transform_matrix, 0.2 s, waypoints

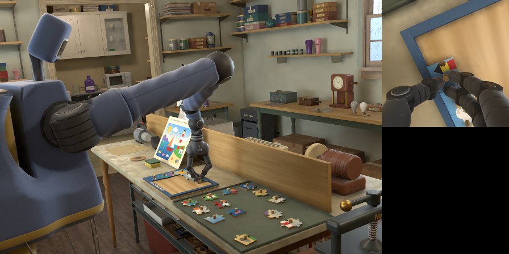R 777 61 41, -1 1 -100, -81 59 2, 2, tips 0 -13 176, 15 13 179, -15 8 177. Base. Camera -372 -1386 656, 60 78 -20, 78 -62 -8
matrix: -0.586 -0.810 -0.011 0.777 -0.810 0.586 0.011 0.061 -0.002 0.015 -1.000 0.041; gripper: 0.002; thumb: 0.000 -0.013 0.176; index: 0.015 0.013 0.179; middle: -0.015 0.008 0.177
base: 0.000 0.000 0.000

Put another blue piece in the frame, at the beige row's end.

matrix: -0.586 -0.810 -0.010 0.777 -0.810 0.586 0.011 0.061 -0.003 0.015 -1.000 0.037; thumb: 0.000 -0.014 0.176; index: 0.015 0.015 0.178; middle: -0.015 0.009 0.177
